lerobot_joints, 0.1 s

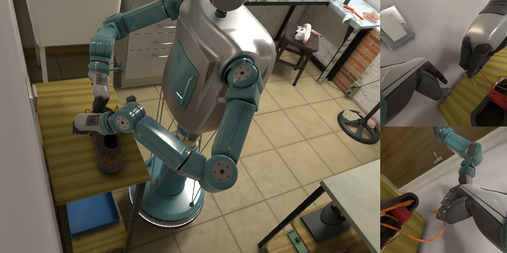R joints 58 18 -62 102 60 -52 -21, 458 87 230, 32 29 -90, 4 95 31, 0, tips 15 37 124, 16 54 126, 6 45 63. L joints 57 51 -56 113 58 -58 39, 497 151 224, 1 -29 -96, -93 36 -12, 6, tips 15 -32 124, 15 -62 126, 7 -43 74. Torso joints 407. Base. Camera 604 781 1010, -42 -54 -73, -89 38 23
{"right_j1.pos": 58.0, "right_j2.pos": 18.4, "right_j3.pos": -61.6, "right_j4.pos": 102.2, "right_j5.pos": 59.5, "right_j6.pos": -51.8, "right_j7.pos": -21.5, "right_grip.pos": 0, "right_thumb_x.pos": 14.8, "right_thumb_y.pos": 37.1, "right_thumb_z.pos": 124.4, "right_index_x.pos": 16.2, "right_index_y.pos": 54.3, "right_index_z.pos": 125.7, "right_middle_x.pos": 6.3, "right_middle_y.pos": 44.5, "right_middle_z.pos": 63.3, "left_j1.pos": 56.6, "left_j2.pos": 51.3, "left_j3.pos": -55.6, "left_j4.pos": 113.2, "left_j5.pos": 58.2, "left_j6.pos": -57.6, "left_j7.pos": 38.7, "left_grip.pos": 6, "left_thumb_x.pos": 14.8, "left_thumb_y.pos": -31.9, "left_thumb_z.pos": 124.2, "left_index_x.pos": 15.4, "left_index_y.pos": -62.0, "left_index_z.pos": 125.8, "left_middle_x.pos": 6.5, "left_middle_y.pos": -43.5, "left_middle_z.pos": 74.2, "t1.pos": 407.2, "forward.pos": 0.0, "left.pos": 0.0, "turn_left.pos": 0.0}

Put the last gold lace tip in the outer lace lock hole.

{"right_j1.pos": 60.6, "right_j2.pos": 18.6, "right_j3.pos": -64.4, "right_j4.pos": 104.2, "right_j5.pos": 58.3, "right_j6.pos": -54.8, "right_j7.pos": -25.2, "right_grip.pos": 0, "right_thumb_x.pos": 16.1, "right_thumb_y.pos": 48.0, "right_thumb_z.pos": 120.4, "right_index_x.pos": 18.2, "right_index_y.pos": 42.0, "right_index_z.pos": 121.3, "right_middle_x.pos": 6.3, "right_middle_y.pos": 44.6, "right_middle_z.pos": 63.2, "left_j1.pos": 54.3, "left_j2.pos": 53.1, "left_j3.pos": -55.9, "left_j4.pos": 114.0, "left_j5.pos": 58.4, "left_j6.pos": -50.6, "left_j7.pos": 30.9, "left_grip.pos": 7, "left_thumb_x.pos": 15.0, "left_thumb_y.pos": -32.5, "left_thumb_z.pos": 124.3, "left_index_x.pos": 15.7, "left_index_y.pos": -61.5, "left_index_z.pos": 125.8, "left_middle_x.pos": 6.5, "left_middle_y.pos": -43.5, "left_middle_z.pos": 73.7, "t1.pos": 407.2, "forward.pos": -0.1, "left.pos": 0.1, "turn_left.pos": 0.0}
